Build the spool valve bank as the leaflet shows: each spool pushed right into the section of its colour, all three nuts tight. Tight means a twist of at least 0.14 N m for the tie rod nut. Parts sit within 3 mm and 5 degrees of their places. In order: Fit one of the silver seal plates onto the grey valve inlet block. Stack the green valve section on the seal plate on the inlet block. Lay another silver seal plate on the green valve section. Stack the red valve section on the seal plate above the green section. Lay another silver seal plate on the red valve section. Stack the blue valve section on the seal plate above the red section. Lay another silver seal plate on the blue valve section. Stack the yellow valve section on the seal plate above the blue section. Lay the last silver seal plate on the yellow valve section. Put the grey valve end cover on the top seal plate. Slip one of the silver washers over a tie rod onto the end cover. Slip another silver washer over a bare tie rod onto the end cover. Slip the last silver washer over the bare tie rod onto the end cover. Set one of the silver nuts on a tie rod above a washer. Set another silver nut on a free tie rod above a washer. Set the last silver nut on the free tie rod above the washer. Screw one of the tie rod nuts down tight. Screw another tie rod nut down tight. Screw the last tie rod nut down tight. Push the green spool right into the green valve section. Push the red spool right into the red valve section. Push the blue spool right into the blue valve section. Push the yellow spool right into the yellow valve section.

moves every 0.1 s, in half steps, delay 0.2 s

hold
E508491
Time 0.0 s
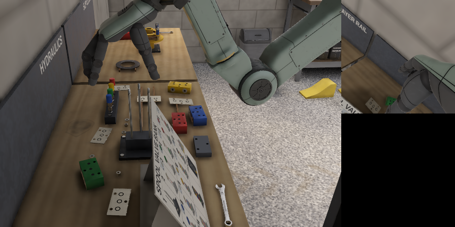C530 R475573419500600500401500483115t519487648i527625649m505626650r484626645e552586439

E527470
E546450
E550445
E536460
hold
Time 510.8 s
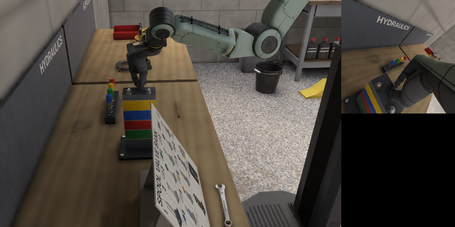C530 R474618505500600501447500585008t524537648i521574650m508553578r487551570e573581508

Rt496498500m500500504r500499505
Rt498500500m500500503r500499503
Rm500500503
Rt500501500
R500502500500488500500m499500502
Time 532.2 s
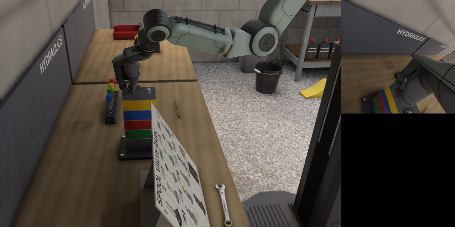C530 R465618493499600499432501574000t511545646i524561649m508553579r487549571e569578505

R519514516502538492500t509534484i505467481r500501498
R521512515502538492500t505532485r500502499
R520510517503530495500
R510504518502516497500i504479487
Rt512530486
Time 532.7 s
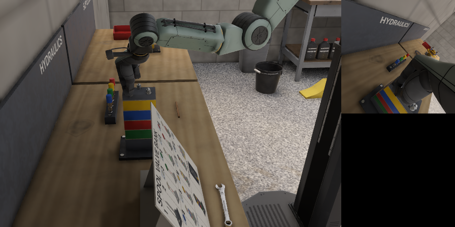C530 R466620493501600499458501591000t515549646i525549645m508554576r487550568e561570500

hold
hold
R502498513t512529487i503486491
R501494514t510515495i500501499m500499505r500498504
R499494513t508495501i497522506m500499511r500499507
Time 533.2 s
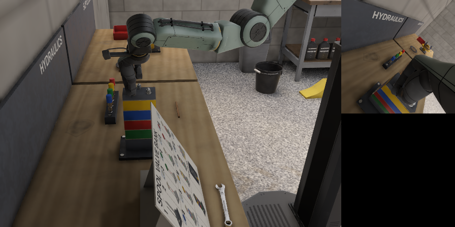C530 R468620493502600499468501595000t512551645i526543642m508554576r487552567e560569499

Rt507484504i496529508m500501510r500497510
Rt506484504i496531509m500501508r500498508
Ri496532510m500500504r500499505
R500506512i497531510
Rt503497500i496533509r500500501
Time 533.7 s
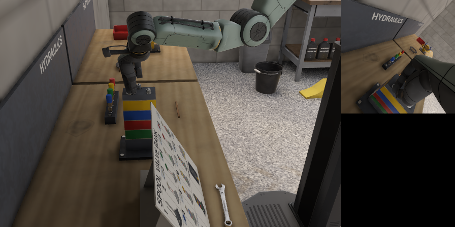C530 R468618494502600500467501594000t511545646i525549641m508554587r487549577e560568499

R501510517499498497500t502499500i495536509
R502514513499476497500i494540509
R503520511498450496500i492542508
R503522518498434496500i492544507
R501524526498428499500t501501500i492544505
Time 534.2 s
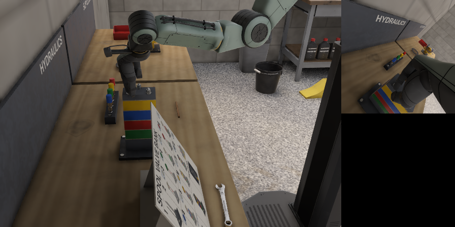C530 R468617492502600500459501591001t518536648i524558644m508553589r487548580e561570499

R496526530498432499500i491545505
R494526529498442499500i491548505
R493526528500462500500i491549505
R493526528500484500500i491550505
R491526530
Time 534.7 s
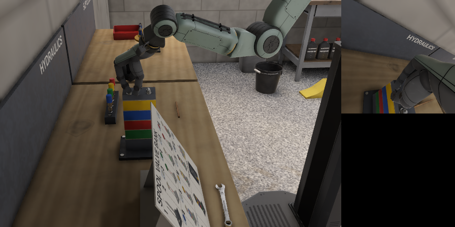C530 R469617491502600500413502550002t519536648i523562645m508553589r487548580e573581508

Ri491549504
hold
R486530538
R478534552504504498500
R479536555
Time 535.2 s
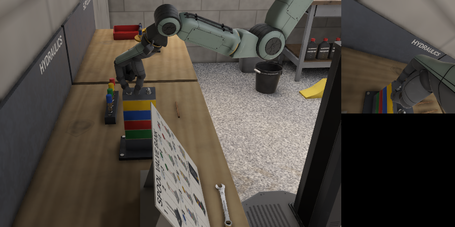C530 R469617491501600499409501542002t519537648i523563646m508553589r487548580e575583510

R485534552
hold
hold
R497530545504504498500
R499530548
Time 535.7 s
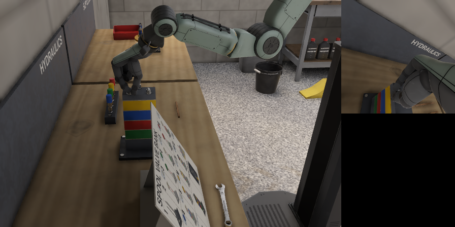C530 R466618493500600499410501543000t519536649i525552641m508553589r487548580e574582511

R502532555507504497500
hold
hold
R506534557t500504500i492540512
R510536562t500507500i495523510
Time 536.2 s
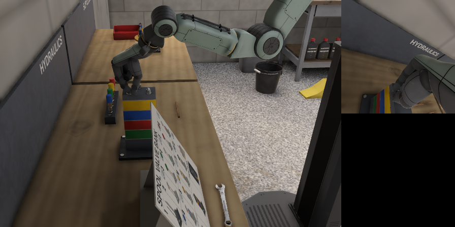C530 R466618494500600500410499544000t519536649i525551641m508553589r487548580e574582511

Rt500507500i496519510
R512536561t500509500i496518510
Rt501512499i496519511
Rt500509498i496518510
Rt501509498i497517510
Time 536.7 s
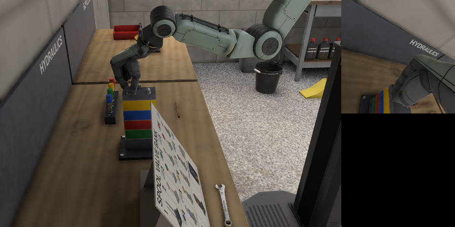C530 R465618494499600500410499544000t519535650i526546640m508553589r487548580e574582511

Rt503527493i498510505m500500499r500500499
Rt505543485i501500498m500500496r500500496
R520534552t505544485i500500498r500500497
R517528552t504531491i498512503m500499499r500500499
R505526543t503512496i496526508m500500503r500500502
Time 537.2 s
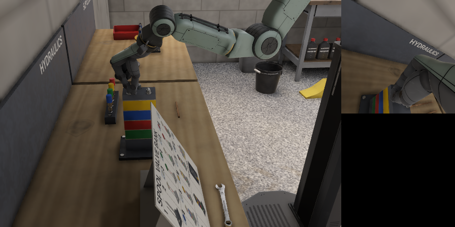C530 R465618495500600500411500545000t518533651i526541641m508553588r487548578e574582511

R494524515t503497499i495527507m500500504r500500503
R497522498503498499500t503494500
R502522489t502494500
Rt504494501i499509502
R503522495i499509502
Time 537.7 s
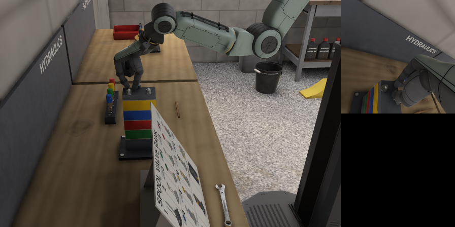C530 R467618503501600501411501546001t517540648i522567649m508553589r487548579e575583513

R498522496499498497500t502496501i499508501
Ri499509501
R500522496
R501524503501492498500
R501528517502476497500t501504500i500498500m500500499r500500499
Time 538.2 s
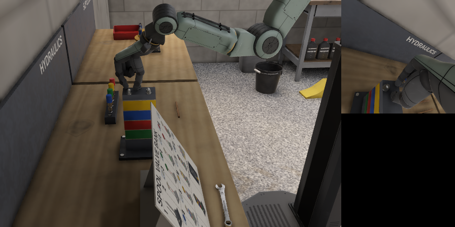C530 R467618502501600502411500545008t518536648i521574649m508553590r487548579e575583513

R500532519502464497500t501511498i501491498m500499496r500500497
R501534503499462497500t499519495i502484495r500500496
R502534492499468497500m500500496
R504532489499480497500t500507498i502490498m500500496r500500497
Rt499485504i499508503m500500503r500500504
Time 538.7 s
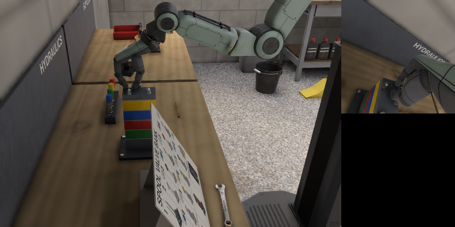C530 R466618503500600502403500524000t521545647i522571648m508552587r487549577e577585516

Ri498511504m500500503
R512530484i498512504
R506532478t499490502i498511503m500501503
R503532464498496492500t498490502i499510502
R506532447496494491500t497489502i499510502
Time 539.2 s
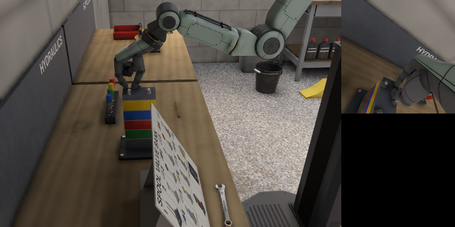C530 R467618503498600502401498516000t521543647i521572649m508552587r487548579e578586517

R506532447498494492500i499509502
R507532460t499496501
R507532481
R504530493499498495500t507496502i500499500
Rt508497502i500497500
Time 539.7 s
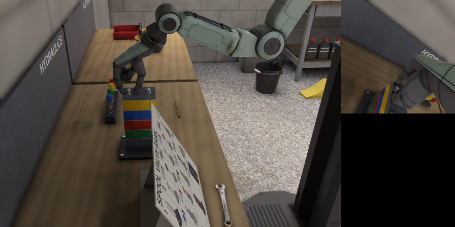C530 R467618494500600501401500514014t514535648i520582651m508553590r487549580e577585514

Rt509497502i501496500
R504532498t509498501i501495499
R502532504498500499500t508499501i501494499
R500532507499502502500t507500501i501493498
Rt506502500i501492498
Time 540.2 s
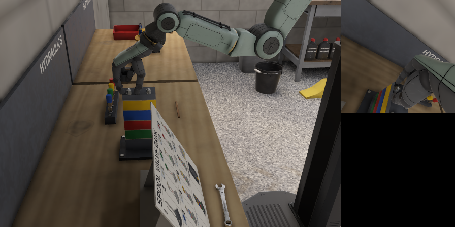C530 R467618493502600500401502513015t518533649i520582652m508553590r487549580e576584514

R502532504500500500500t505503500i501492498
Rt505505500i501492498
Rt504506500i501491498
Rt504507499i501491498
R505534503502502501500t503508499
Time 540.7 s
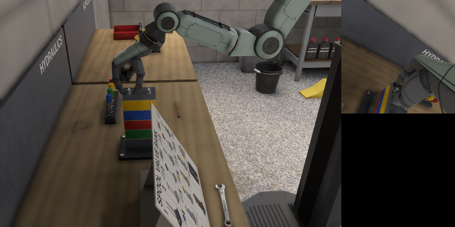C530 R467618494501600499401501513016t521531650i521579651m508553590r487549580e577584515

R506536506503502502500t503509498i501491498
Rt503510498
Rt501510498i500498499
R498534503
Rt500510498i500498500
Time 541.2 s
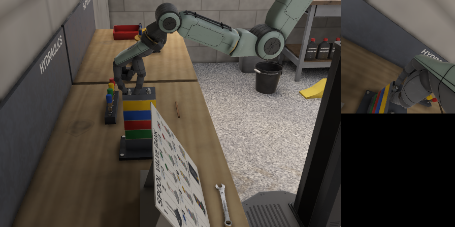C530 R467618495500600499401500514011t522533649i521574650m508553590r487549580e577585515

Rt500511498
Rt499511498i500499500
R502534504502506501500
R502534504503520499500t498506499i499501501
R502532504503530499500i499502501
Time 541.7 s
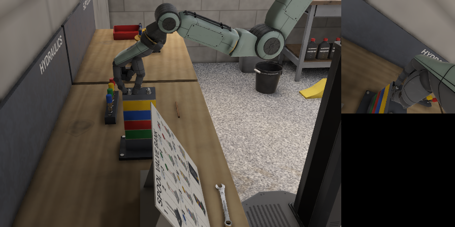C530 R467618495500600499401500514005t522538648i521572649m508553590r487549580e577585515

R502532504503534499500i499503501
R504532505502536497500t501506499i501496499m500499499
R502532504502536497500t503519493i503482493m500499496r500500497
R502532504502536497500t506532486i506469486r500500496
R504532505502536497500t506534484i506467484m500500496
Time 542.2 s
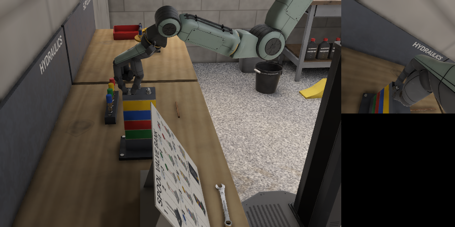C530 R467618495498600499408499539000t518543648i522572649m508553590r487549580e576584511

R504532505502536497500m500500496r500500497
R506530506503536495500m500500496r500500497
R506530506501536494500m500500496r500500497
R506530506500534496500m500500496r500501497
R509530505502530497500t511533485m500500496r500501497
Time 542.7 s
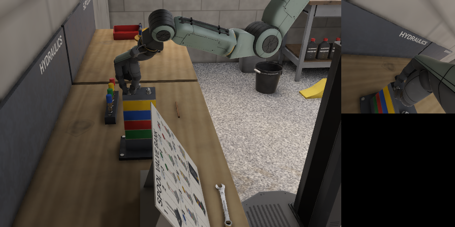C530 R467619494498600500426498567000t514545647i523568648m508552583r487549574e572580506

hold
Rm500501497r500501497
hold
hold
R509524505t508521493i502482492
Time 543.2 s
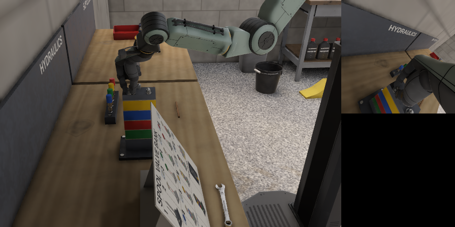C530 R466619494498600500441498581000t511545646i524566648m508553578r487550570e568576503

R509518505t501504499i500497499m500500501r500500501
R510512506500502496500t500499500i500501500
R510506506
R509496505t501500500i500501500
R509488505t500499500
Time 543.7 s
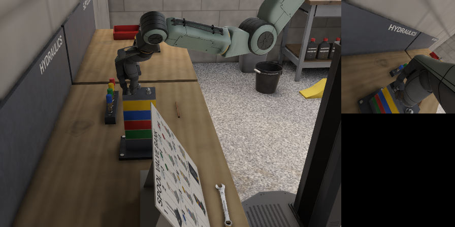C530 R466619495499600500441499581000t510543646i524568648m508553577r487550569e568576503

R506480501t500498500i499500500
R503480499
R500488500t501498500m500499501r500499501
R500498500t505496501i499503501m500499506r500498505
Rt507496502i499504501m500500507r500499507
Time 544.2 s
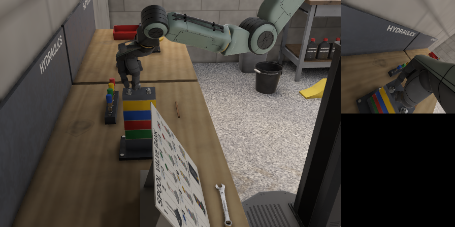C530 R467615495499600501441499581001t510541646i523570648m508553577r487550569e567576503

Rt506497502i498504501r500499507
R502498501500498500500t504498501m500500503r500500505
R502492501500494500500i499502501m499500503
R502486504500488500500r500500502
R508488510498476499500t501500500m500500503
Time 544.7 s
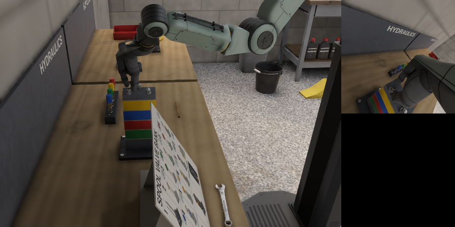C530 R468614495500600501440499580008t518537648i521575650m508552585r487548578e567576503

R516496516498464499500
R521500524500456500500m500500502
R522502529500448500500
R519506530500446500500m500500501
R514508527500448500500m500500501
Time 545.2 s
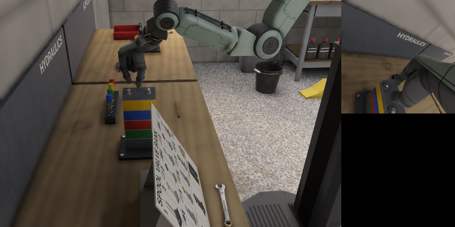C530 R471612498500600500422500562008t519537648i521576650m508552588r487548580e574582509

R508508521498456499500
R503510514498466499500
R500520507499480502500
R501530503500492500500
R502522501
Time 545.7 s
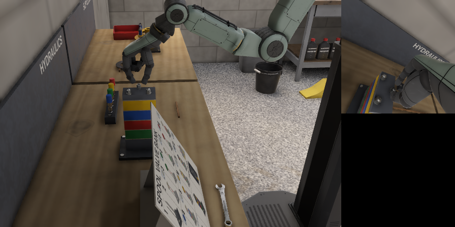C530 R474615505500600500402500520008t519537648i521576650m508552590r487548580e583588518

hold
R501504498
hold
R500502500
R500492500
R500482500
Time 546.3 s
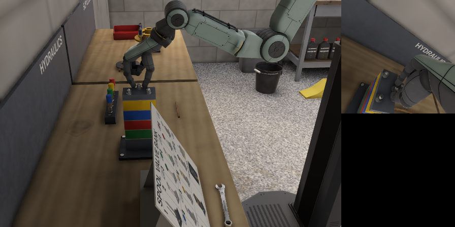C530 R474618505500600500402500518008t519537648i521576650m508552590r487548580e584589519

R498484499
hold
hold
hold
R501512498499518502500
R501520498499534502500
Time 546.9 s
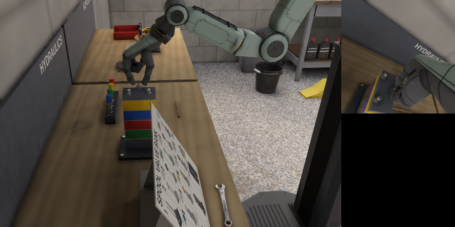C530 R474615505501600500402501518008t519537648i521576650m508552590r487548580e583588519

R501514498502526501500
R500504500
hold
hold
R499504502498500499500t500503500i500496500
